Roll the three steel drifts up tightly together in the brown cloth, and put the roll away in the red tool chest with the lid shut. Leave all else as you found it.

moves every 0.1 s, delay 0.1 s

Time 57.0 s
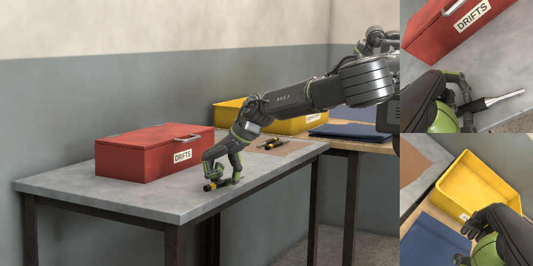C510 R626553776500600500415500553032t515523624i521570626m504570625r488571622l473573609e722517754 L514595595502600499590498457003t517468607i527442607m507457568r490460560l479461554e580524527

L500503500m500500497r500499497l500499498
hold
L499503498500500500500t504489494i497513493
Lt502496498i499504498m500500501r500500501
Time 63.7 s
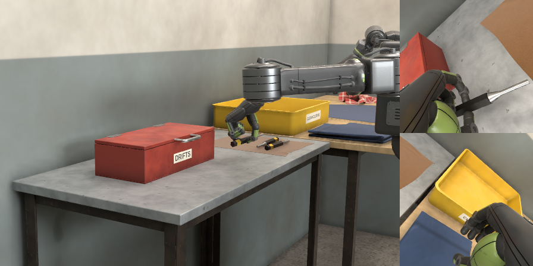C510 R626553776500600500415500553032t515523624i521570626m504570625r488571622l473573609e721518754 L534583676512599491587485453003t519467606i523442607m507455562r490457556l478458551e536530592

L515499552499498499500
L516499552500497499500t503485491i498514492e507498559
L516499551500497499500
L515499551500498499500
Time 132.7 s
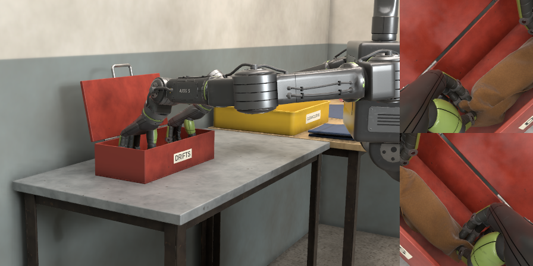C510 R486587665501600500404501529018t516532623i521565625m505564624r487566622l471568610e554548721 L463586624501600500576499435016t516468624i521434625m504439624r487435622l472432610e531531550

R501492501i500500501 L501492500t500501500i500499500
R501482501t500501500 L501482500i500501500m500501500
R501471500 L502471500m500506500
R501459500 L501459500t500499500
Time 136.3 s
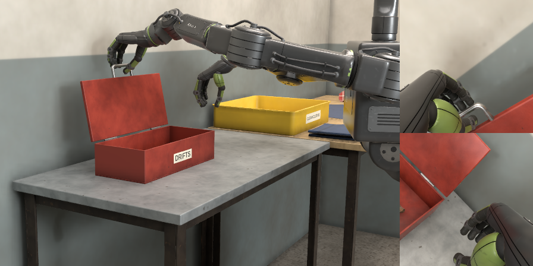C510 R507557702501600500404501529030t515524624i521569626m504569625r488570622l472572609e577534749 L445526665456587523576549458013t515468624i521439625m504439625r487440622l472438609e529510582

Lt500498500i500501500m500501500
L504498497t500496499i500503500m500502500
L509497494501500501500t500502500i500499500m500499500
L519496488501500502500t500501500m501500500
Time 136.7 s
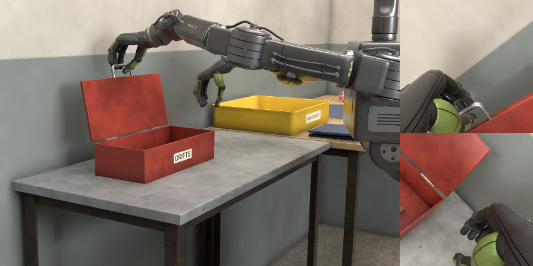C510 R507557702501600500404501529030t515524624i521569626m504569625r488570622l472572609e577534749 L446526665456587524576550458007t515464624i521442625m504441625r487440622l472438609e529510580

L530496482501500502500t500502501i500499500m500499500
L539498477502500502500e502497456
L544502474502500503500m500501500e504499455
L546508473502500503500r500501499
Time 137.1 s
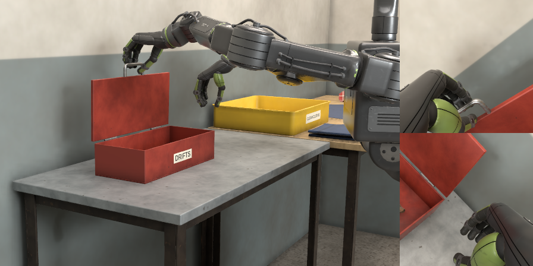C510 R507556702501600500404501529030t515524624i521569626m504569625r488570622l472572609e577534749 L458526658453584526574554459010t515466625i521441625m504440625r487440622l472438609e529509567

L545515474501500503500
L543521476501500502500
L540527477502500502500e507518469
L538532478502500503500e507522473
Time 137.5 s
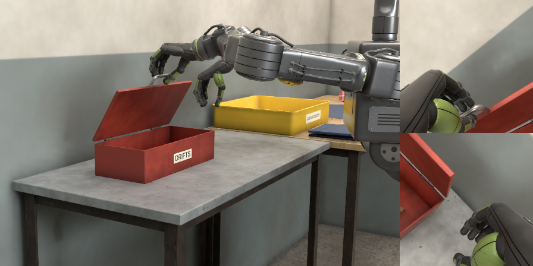C510 R507557702501600500404501529030t515524624i521569626m504569625r488570622l472572609e577534749 L477533647449581528571558461010t515466625i521441625m504441625r487441621l472438609e532514550

L534536480501500503500e507524476
L530540483501500503500t500499499
L525542486501500502500t500498499
L519539489501500502500
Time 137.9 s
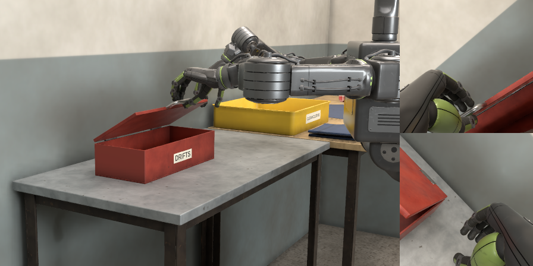C510 R507557702501600500404501529030t515524624i521569626m504569625r488570622l472572609e577534749 L491549640445578530568563462011t515467625i521441625m504441625r487441621l472438609e535524539

L514536492501500502500e506527491
L510530495501501502500e505520495
L506524496e504515498
L504517497501500501500t500497499e503512499
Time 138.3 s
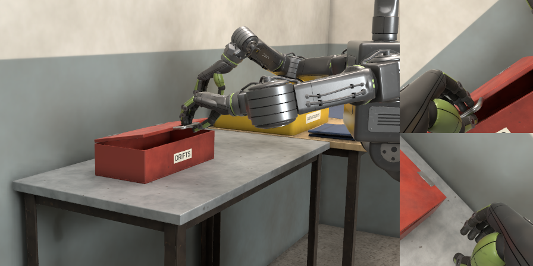C510 R507557702501600500404501529030t515524624i521569626m504569625r488570622l472572609e577534749 L496565637443576531566565463011t515467624i521441625m504441625r487441621l472438609e538538535

L503511498
L502507499t500497500
L501504499
L501502500
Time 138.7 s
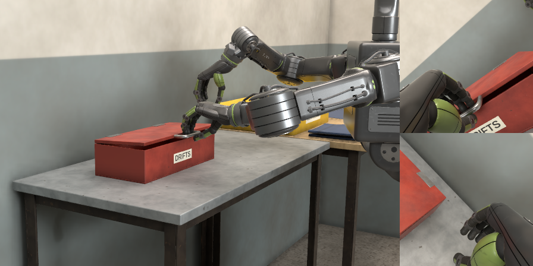C510 R507557702501600500404501529030t515524624i521569626m504569625r488570622l472572609e577534749 L497569636442575532566566464010t515466625i521441625m504441625r487441621l472438609e539541535

L501501499
L501501499
L501501499500500501500
L501501500t500497499
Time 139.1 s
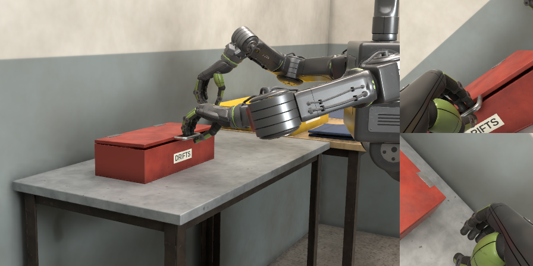C510 R507557702501600500404501529030t515524624i521569626m504569625r488570622l472572609e577534749 L497570636442575532565566464010t515466625i521441625m504441625r487441621l472438609e539541535

L501501500
L501501499
L501501499t501497499
L501501499
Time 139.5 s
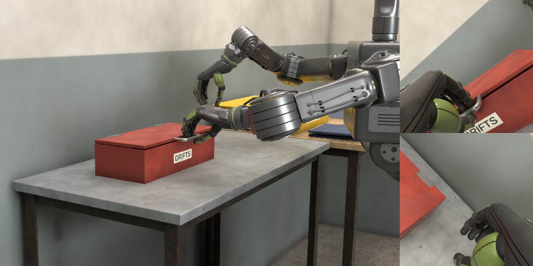C510 R507557702501600500404501529030t515524624i521569626m504569625r488570622l472572609e577534749 L497571636442575532565566464009t515466624i521441625m504441625r487441621l472438609e539542535

L501501500
L501501500
L501501499
hold
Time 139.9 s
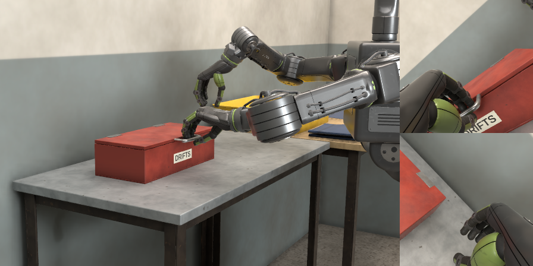C510 R507557702501600500404501529030t515524624i521569626m504569625r488570622l472572609e577534749 L497572636442575532565567464008t515464624i521441625m504441625r487441621l472438609e539543535

hold
Lt499500500
hold
Lt500501500
Lt500514500i500488500m500488500r500489500l500490500
Lt500519500i500482500m500484500r500483500l498483500
Lm500484500l500487501
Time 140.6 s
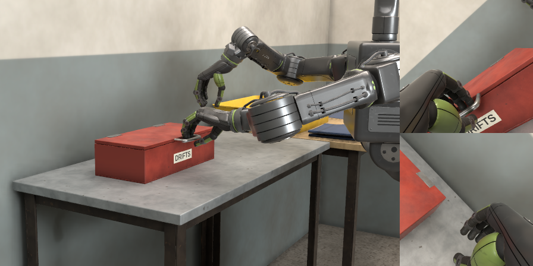C510 R507557702501600500404501529030t515524624i521569626m504569625r488570622l472572609e577534749 L497572636442575532565566464020t515471624i521435625m504435625r487435621l472433609e539543535

Lt500509500r500491500l501491500
Li500491501m500494501
Li500491501m499495501
Li500490501m499495501
Li500489501m499494501
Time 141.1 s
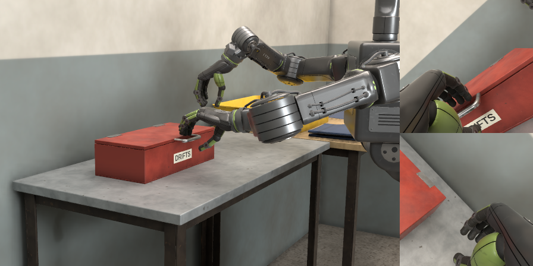C510 R507556701501600500404501529030t515524624i521569626m504569625r488570622l472572609e577534749 L497572636442575532565566463042t515484624i521428625m504425625r487422621l473421609e539543535

L499498500i500488501
L500496499i500487501m501500500
L502493498i500487501m501503500
L506491497i500494500
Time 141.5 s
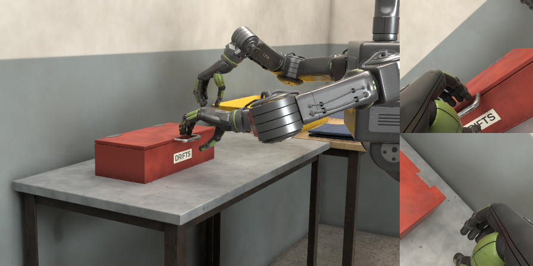C510 R507557701501600500404501529030t515524624i521569626m504569625r488570622l472572609e577534749 L497572636442575532565566463047t515484624i521423625m504420626r487422621l473420609e539543535

L511488495i500505500m500502500
L514482492i500507500
L515477491499500497500e501482493
L513473492495500491500e497468496
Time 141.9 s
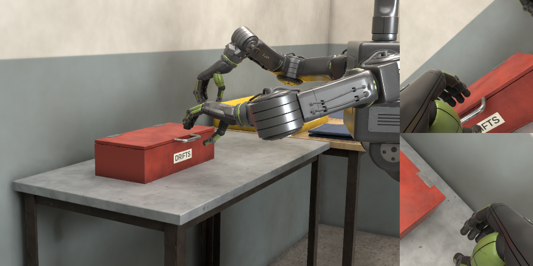C510 R507557702501600500404501529030t515524624i521569626m504569625r488570622l472572609e577534749 L501567634441575532565567464047t515484624i521421626m504423625r487422621l473420609e540541533

L511472493493500487500
L512471494492500485500
L510477495493500488500
L507489498
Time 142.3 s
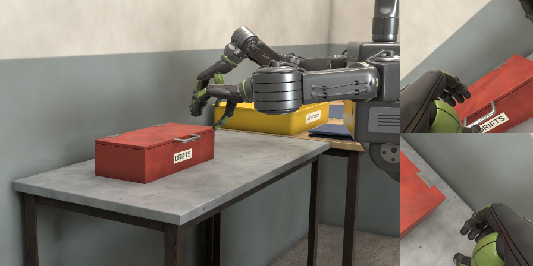C510 R507557702501600500404501529030t515524624i521569626m504569625r488570622l472572609e577534749 L507555630457587524576550458046t515484624i521423626m504423625r487422621l473420609e539524532

hold
hold
L500499499
hold
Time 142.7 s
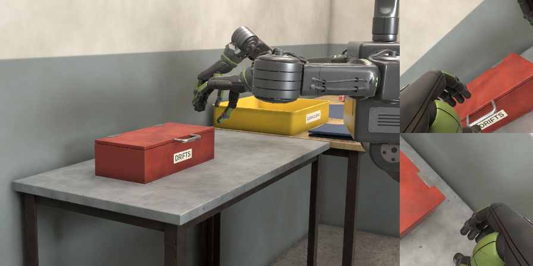C510 R507557702501600500404501529030t515524624i521569626m504569625r488570622l472572609e577534749 L508554630459589522577546457045t515484624i521423626m504423625r487422621l473420609e539523532

hold
hold
hold
hold
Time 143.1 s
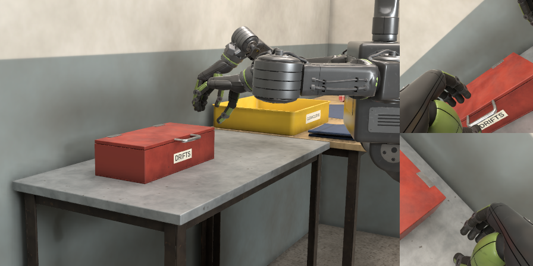C510 R507557702501600500404501529030t515524624i521569626m504569625r488570622l472572609e577534749 L508554630459589522577546457045t515484624i521423626m504423625r487422621l473420609e539523532

hold
hold
hold
hold
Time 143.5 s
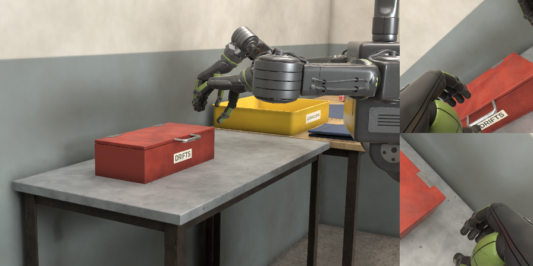C510 R507557702501600500404501529030t515524624i521569626m504569625r488570622l472572609e577534749 L508554630459589522577546457045t515484624i521423626m504423625r487422621l473420609e539523532

done
